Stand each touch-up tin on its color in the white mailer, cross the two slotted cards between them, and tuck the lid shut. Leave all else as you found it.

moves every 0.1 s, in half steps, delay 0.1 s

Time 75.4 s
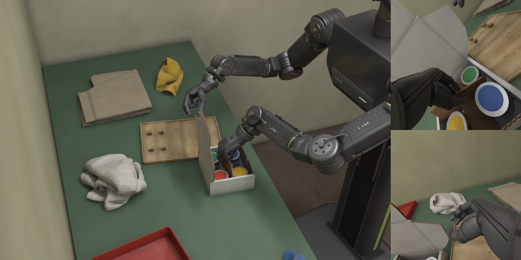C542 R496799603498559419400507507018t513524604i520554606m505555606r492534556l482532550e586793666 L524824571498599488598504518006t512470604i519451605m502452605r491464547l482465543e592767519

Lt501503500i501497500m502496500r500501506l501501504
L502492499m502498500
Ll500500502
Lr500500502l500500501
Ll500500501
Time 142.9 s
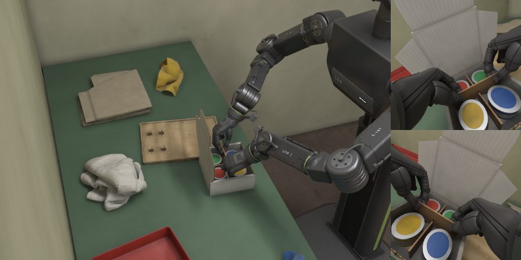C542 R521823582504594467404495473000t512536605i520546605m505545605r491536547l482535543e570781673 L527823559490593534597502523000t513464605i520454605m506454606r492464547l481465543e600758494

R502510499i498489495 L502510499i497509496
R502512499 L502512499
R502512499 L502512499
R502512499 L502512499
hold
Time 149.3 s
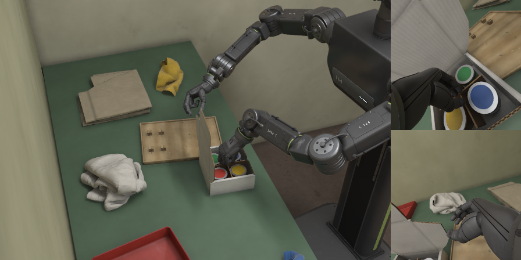C542 R496799603497558419401507508018t512524605i520555605m505555606r492534556l482533550e571760691 L526827571509600503597490523010t513473604i519450604m505451605r492466556l483467550e592766517

Li501496502m501491503
L506516498
L506520498i501495502m501491503
Li501494502m501491503
L506508498m501490503
L506494498i502493502m500490504
L505474497502500499500i502493502
L505454495507498502500
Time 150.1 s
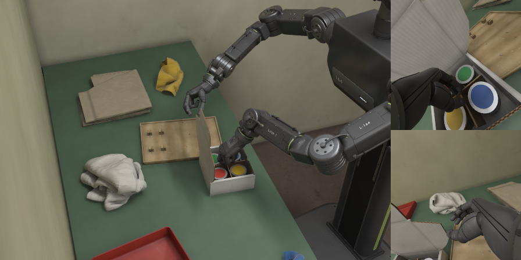C542 R496800603498558419401507508018t512524605i520555605m505555606r492534556l482533550e571760691 L527826571510600503597490523014t513473604i520447606m506446606r492466556l483467550e592766516

L506440484519492507500i499500500
L511434470528488511500t499503500i499501499m500502498
L514436451535484515500i499501499m500505497
L513442434538482517500e551500405
L511448418540482518500t500501500e563502402
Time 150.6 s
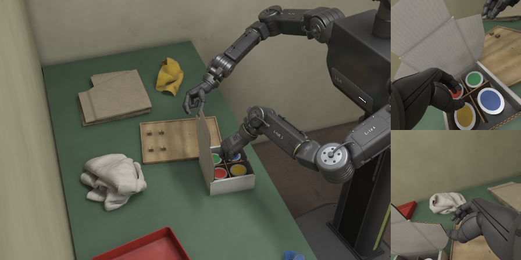C542 R496799603498558419401507508018t512524605i520555605m505555606r492534556l482533550e571760691 L527815566502598518596493528018t512475604i520446606m505444606r492466556l483467550e596765507

L510454406540482518500e573502402
L508458398540482518500
L505464395540482518500
L499468397540482518500
L491474399542482518500
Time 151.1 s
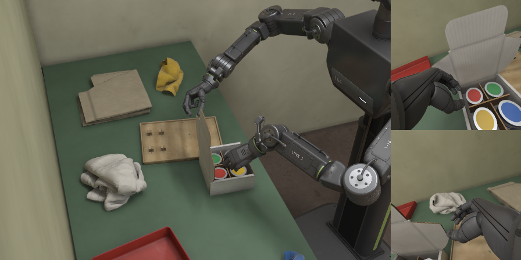C542 R496799603498558419401507508018t512524605i520555605m505555606r492534556l482533550e571760691 L528806548487589543592495538018t512476604i520445606m505445605r492466556l483467550e610765488

L481478406542482518500
L469482415543482520500
L456484429541484520500e527504486
L447484442538484519500
L448484460533486516500
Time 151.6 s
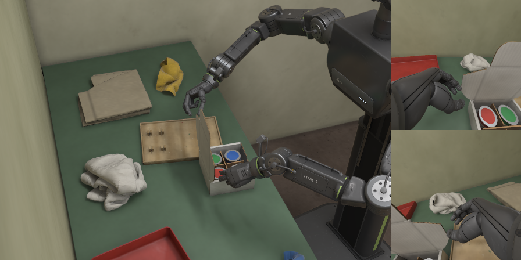C542 R496799603498558419401507508018t512524605i520555605m505555606r492534556l482533550e571760691 L522802532470571564588494547018t512476604i520445606m505445605r492466556l483467550e622767480

L454486475526488512500
L470490487517492508500
hold
hold
hold
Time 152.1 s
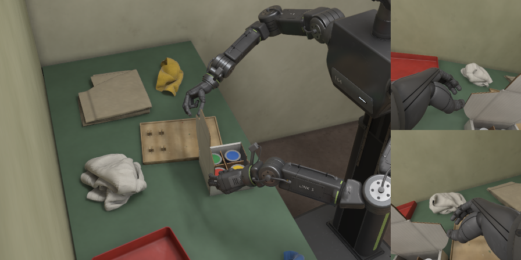C542 R496799603498558419401507508018t512524605i520555605m505555606r492534556l482533550e571760691 L514799528462559571585493552018t512476604i520445606m505445605r492466556l483467550e621768481

hold
R507498486500502500500 L498498517
R511498470 L495498535
R514498453 L491498552
R516498446t500504500i500497500m500497500 L490498555t500498500i500504500m500503500
R513498455t500506500i500495500m500494500 L493500543t500496500i500506500m500505500
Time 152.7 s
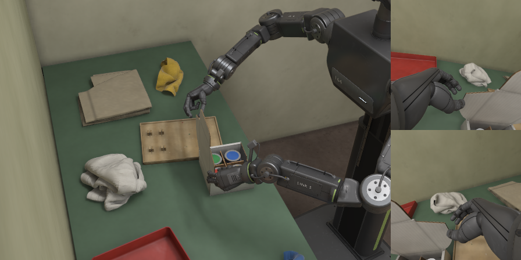C542 R497799600497558419401507509018t512524605i520555605m505555606r492534556l482533550e572764689 L513799532462559571585493552018t512476604i520445606m505445605r492466556l483467550e620769484

R509498473t500506500i500495500 L497500526t500496500i500506500m500505500
Rt500506500i500495500m500494500 Lt500496500i500506500m500505500
Rt500506500i500495500m500494500 Lt500496500i500506500m500505500
R508500498500504500500t500506500i500494500m500494500e503506497 L507500504501496502500t500496500i500506500m500506500
R514502498500510500500t501501499i500494499m500499499e513518494 L512502505500490500500t500496500m500506500
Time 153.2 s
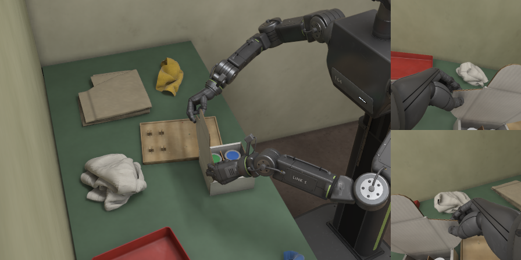C542 R498799594497558419401507509003t512531605i520548606m505547606r492534556l482533550e572769686 L512800538461559571585493552005t513471604i520454606m505452606r492466556l483467550e617772487

R526502497500522500500t501510496i499497498m499494496r500500499e535546484 L522502511500478500500t500498500m500502499
R534502497500532500500t502518492i498494497m499490494r500500497l500500498 L531502514500468500500t501491497i498505498m499505497r500500499
R536500496500536500500t503525489i498492496m499487493 L531500516501464502500t502483493i497509496m499509494r500500497l500500498
R534500495500534500500t504523490m499486493l501500498 L527500517501466502500t504478490i497511495m499512493e518546537
R529500492500532500500t505521490i498492496r500500498l501501498 L522500519501470502500m499513493
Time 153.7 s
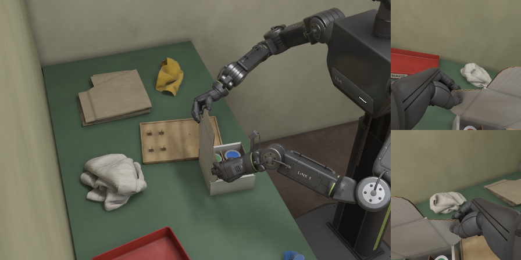C542 R502800594486559420403507523000t511535604i519543605m507547606r492534553l482533548e578777683 L515800539452559565577493564000t512467604i520458605m506454606r492466555l483467549e621779491

R528498488500530500500m496485492r500500498 L518498522502472501500m497513493r500500498l501500498
R527498484501528502500m497484491r500500498l500500498 L517496524502472501500t505481491r500500498
R528498480499528502500 L518498528502474501500t506482491m496514492r500500498l500500498
R527498478498528501500t507518492i499490496m496483491r500500498l500500498 L517498531501474502500
R529500476498528501500 L516498535501472502500t509484493i494510495m497516491r500500498l500500498
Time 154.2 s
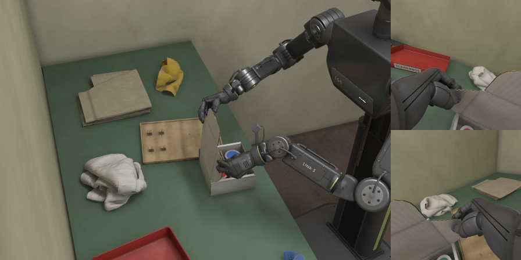C542 R506800593469559425410506542000t508538602i519544605m505549606r492533551l482533546e587788675 L518800541439559554562493578000t509464602i522459605m507453606r492467551l483467546e624786498

R533502468498534501500t510517493m499481490r500501498l500501498 L516502543501466502500t506484492i494510495m499514493r500500498
R535504462499540502500e538560401 L516504552501460502500e484532579
R539508459497540503500t507520490i496488494m499486492r500501499 L520508553501462502500t505482492i496516493m500510496r499499498l500499499
R542512462497532505500e556544408 L522512552499470504500
R548520471496518507500m499488493r500501499l500501499e574530435 L531522547500482508500t502479490i496516493m497509496
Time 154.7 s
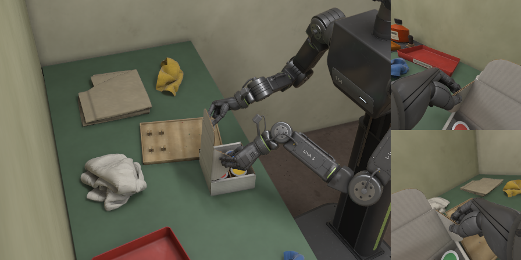C542 R512800589451558435422506563000t513534604i521546605m506545605r492534548l482534544e595799660 L521800547428558538542494591000t511467603i521454606m508454605r492466549l482467544e622792510

R554530484496508509500e582516467 L542534540499494511500t504480491m497512494r500499499l500499499
R558544493497500511500t502522489i496486494m502488494 L551548534499500511500
R558552501497498511500 L554556525499504511500
R552558502497496511500 L551562519499506511500
R544554503495496512500t499520491i496484494m499485493r499501499 L545560515499506511500
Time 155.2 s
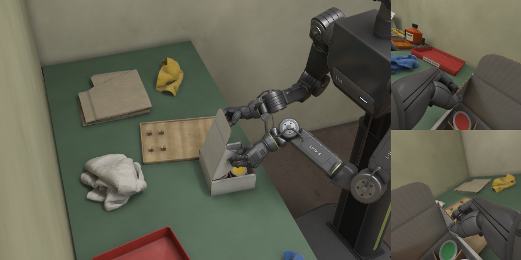C542 R521806588441553440429501571001t516536603i521551606m506548606r492535547l482535543e611802654 L529805553420553529533499594002t513465603i516450607m503451606r492465547l482465543e628797515

R531540500496494507500 L532548512
Ri497485495m496483492
Rt500521490i497486495m495482491
hold
hold
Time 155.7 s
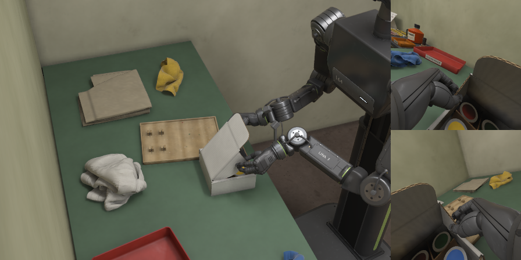C542 R526813590438549439429498571001t514536604i521550606m504548606r491536547l482535543e620801656 L534812554417548528534503594002t514465603i516450607m503452606r492465547l482465543e635800515

R502502493
hold
R505504495t501516493i498488496m500487493 L502512506t500487495i502517494m501512494r500499500l500499500
R507510494498496501500t501512495i499491497m500489494 L506518507502504499500t499490496i502515495m502510495
R512516497499496502500t500509497i499492498m499490495 L508522506502504501500t498493498i501514496m502508497e516506506
R512520499t499508498i499493498m498491496 L510520508501504504500t496494498i497513496m501506498e523508510
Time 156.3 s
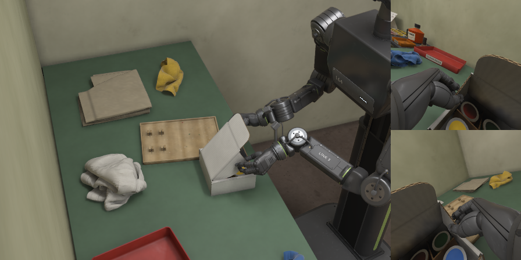C542 R527814590438548439429498571002t515535604i521550606m506549606r491536547l482535543e620800656 L535813553417548528534502594002t516466603i521450607m504453606r492464547l482465543e636800515

R510520499499494502500t500506498 L510516506t498496499i498506498m499503499e523508510
R508516500499496502500i498493498m500493497r500500501l500500501 L509512504t500498500i499500500m499500500
Rt501506498i498494498l500499501 L520506505500506500500t501498499
Ri498495499m500494498r500499502l501499502 L539500506498508499500t501499499i500499500m499499499
Rt501506499r500499502 L551488499491512496500t501500499i500498500m499498499
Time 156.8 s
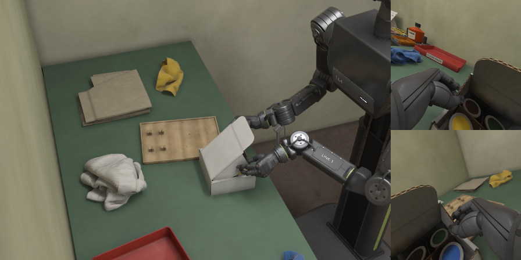C542 R528816590437546438429497570003t514533604i521550606m506548606r491536547l481535543e623800656 L537816554417547529534503594006t515469604i521448608m505452607r492464547l482464543e640801517

Rt501505499m499495498 L555472487484518494500t500502500i499500499m500498499
Rr500500502l500500501 L541458466479524491500t499508500i498495497m500493499r500500501l500501502
Rt499505498m500498499 L518448445474528488500t497509500i499492498m501494500r500503503l500501503e504460406
Rl500499501 L486436433470530487500i499497499m501496500r500502505l501502504e477448399
L452422438468532488500t497505499i500498500m501495500r500500504l500501503e443438405
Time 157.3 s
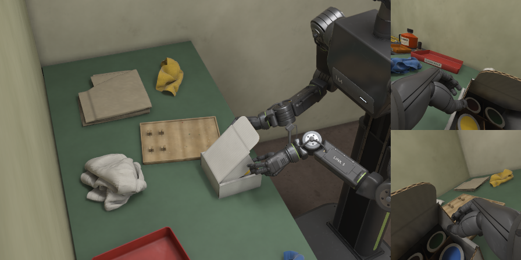C542 R528817590437546437428497569001t516532605i520548606m505545605r491535550l482534545e623800656 L545811551423554534546510588024t515480605i520442606m504446605r492465549l482465545e646799507

L428412462468534488500i500498500m500494500r500500503e414434428
Rl501500501 L412402488467534486500t499507500i500494499m500491500l500500501e392430452
L417404524467534486500t500503501i500496500m500495500r500500502l500500501e383434480
Rt498505499 L432416564467534486500t500507501i500492500m500492500r500500502l500500501e380442509
L456434599467534486500t500504500i500496500m500495500l500500501e387454533
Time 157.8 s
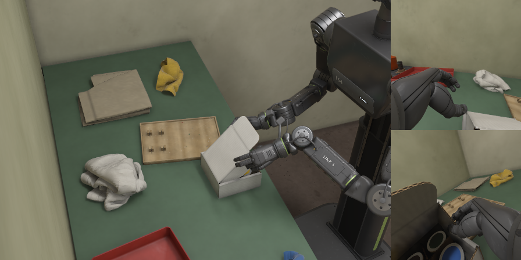C542 R528817590437547437428497569001t516533605i520548606m505545605r491535551l482533546e623800657 L532795544436568536566523572038t512487604i520436605m505437605r492466553l482466548e629786494

L477452622467534486500t500509500i500492500m500491500r500500501l501501502e396462551
Rt499503499i500499499m500499499 L490470633467534486500t500503500i500497500m500497500e405468563
R501502502t500500499i500499500m500499500 L495486634469534486500t500507500i500493500m500493500e415470568
R503504503501494496500i500501500m500501500 L498498625470532487500t500511500i500490500m500490500e427472567
R509508502506482490500t500499500i500501500m500502500 L501508610472530489500t500509500e441476564
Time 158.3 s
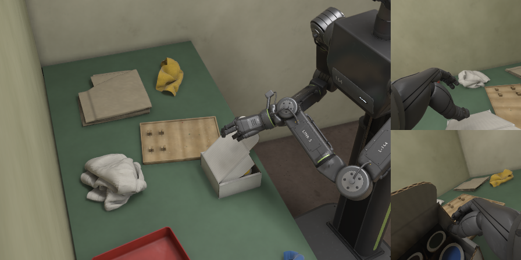C542 R528817590437547437428497569002t516532605i520548606m505545605r491535551l482534547e623800656 L526786566452582532582529549055t512495605i520428606m505428605r492466555l482467550e609778503

R511512503508474485500m500501500 L504510584479524491500t500504500e457482549
R509512502510472483500t500499500i500502500m500502500 L506508554486516493500
R505512503510474485500t499493500i500507500m500508500r500500501l500500501 L508506529493510496500
R502512501510476485500t498489500i499512499m500512500r500500502 L508502514496506499500
R501512502510474483500t498496500i499503499m500504500l500500501e436474555 L506502507498504499500t501501499
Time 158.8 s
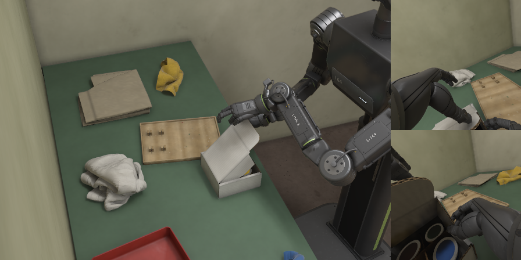C542 R530820590451555432419500558008t516529605i520552606m505549605r491535551l482534547e617797665 L527788582462589527590529531070t512502605i520419606m505419605r492466555l482467550e600775512

R497512503513468480500t498495500i500503500m500505501r500500502l500500501e417464562 Lt501502499
R493512506516462475500t499497500i500501500m500503500l500500501e400452568 L503500503
R489508507518460474500t499492500i500507500m500509500l500500501e388442568 Lt501503499
R489504507516462475500r500499501l500500501
R491498506513468478500i500504500 Lt502503500
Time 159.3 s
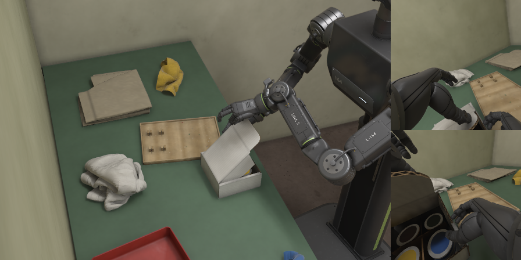C542 R529823591475566429409508540027t513520605i520560605m505559605r491535554l482533548e601790677 L527789583463589526591529529070t512502604i520419606m505419605r492466555l482467550e600775513

R493496506512472482500 Lt501503500
R493494506510476485500r500499501l501500501 Lt501503500
R495496503509480487500
Rr500500501
Rl500499500
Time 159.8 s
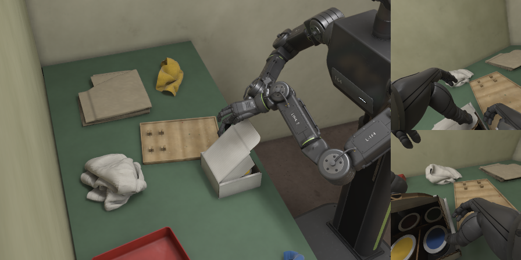C542 R528823592497574432404517522036t513515605i520564605m505564605r492533555l482533550e586780684 L527789583463589526591529530072t513503605i520419606m505419605r492466555l482467550e600775513

hold
hold
hold
hold
R498502494500490500500 L513496517502496501500e446404477
R495506491498480501500 L517502510500486500500e407304471
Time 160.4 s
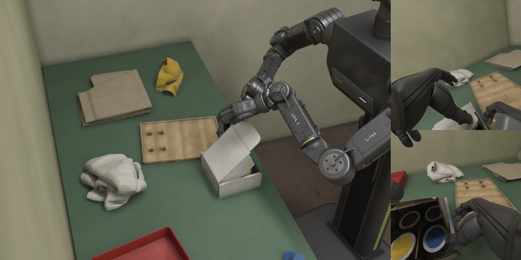C542 R528823592501574433404519520036t513515605i520564605m505564605r492534556l482532550e584779684 L527789583463589526591529530072t513503605i520419606m505419605r492466555l482467550e600775513

R492508488498472501500 L517508495498476501500e396250491
R491508490498476501500 L514518475498474499500t499501500e428294511
R497510495500482500500 L516520475t499501500e463378523
R499506498500490500500 L521524486498490499500e484442517
L524532498t498501499e491480519
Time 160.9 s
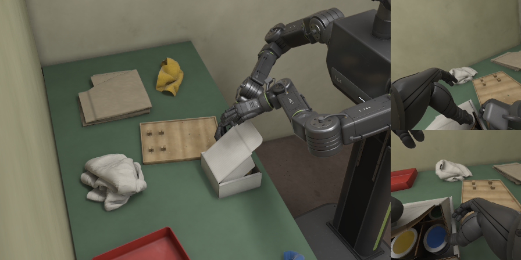C542 R526824591510574433402519506036t513515605i520563605m505564605r492534556l482532550e579775685 L530791584460589522587529540072t514504605i520419606m505419605r492466555l482467550e585740511

L521540503t498501499e495504518
L516548504e499524513
L506554500e506548507
L498556499e511562503
R503504497499498498500t506500500 L488550493t498500500e517566493
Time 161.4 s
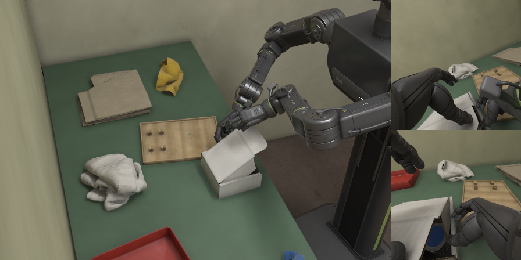C542 R526825591511574433402518504036t508515604i521563605m505564605r492534556l482532550e578774685 L533798584460589521587529541072t513504604i520419606m505419605r492466555l482467550e584741514

R501502498499494498500t506500500i498502500 L478536489t498500500e519562493
R502502501497486497500t506499500 L478524489t498500500e518552491
R501502504497476497500 L481516493e515542494
R499502504497478497500t505498500 L490512494e510528497
Lt499499500e506516498
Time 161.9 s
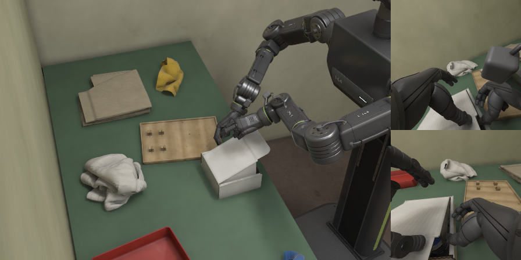C542 R526825591516573433402519497035t512516604i520563605m505564605r492534556l482532550e576771686 L530805583460589521587529541073t512504604i520419606m505419605r492466555l482467550e587752513

R501502502499494498500t503498500i499502501
R504502501499498498500t503498500
hold
Rt502498501
Lt500500501
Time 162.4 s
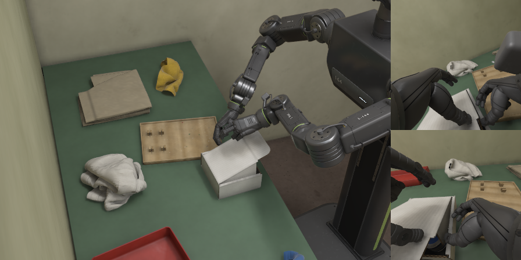C542 R526825591521572433402519490035t514516604i520563606m505564605r492534556l482532550e573768687 L529806582460589521587529541072t512503604i520419606m505419605r492466555l482467550e588754513

R503502497501498498500t501498501
R503496495499490498500i499503500 L500500500e504510499
R502492493498482499500t500497500 Le506514498
R501492496495476497500i499503500 L502498499t501500500
R499496498495476497500 L502494499
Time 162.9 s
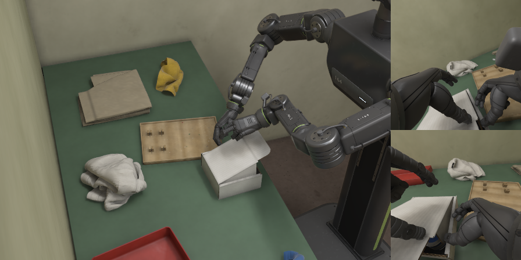C542 R526824591525571434403520484037t513515605i519565606m505564605r492534556l482532550e571766687 L529806582460589521587529541071t512503605i520419606m505419605r492466555l482467550e588755512

R499502502496480499500t500499500i501499500 L504488499t501501499
R499506504t499501500i501498500 L504480499
Rt499502500i501498500 L504470499
Ri500498500 L503460497
R503502497i500498500 L505450495
